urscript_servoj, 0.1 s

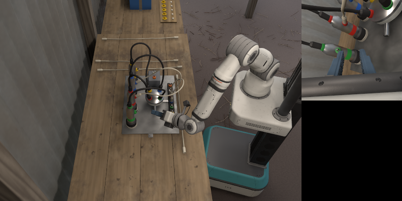R joints -57 42 110 91 -66 24, 527 348 980, 86 -34 -37, -49 -42 -76, 32. Torso joints 531. Base. Camera 332 1122 2057, 18 -61 -77, -96 -28 0
servoj([-0.9961, 0.7398, 1.9117, 1.5859, -1.1444, 0.4250])
rq_move(182)
set_torso([0.531])
set_base([0.000, 0.000, 0.0000])

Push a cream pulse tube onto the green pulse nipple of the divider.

servoj([-0.9979, 0.6539, 1.9943, 1.5560, -0.9816, 0.4665])
